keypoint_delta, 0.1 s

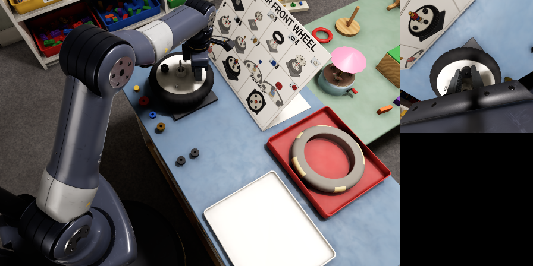R -3 741 610, -1 100 0, 9 0 -100, 24. Base. Camera 843, 0 88 47, 100 0 0

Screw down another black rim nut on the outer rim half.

R501500500511500475487500524 B500500500
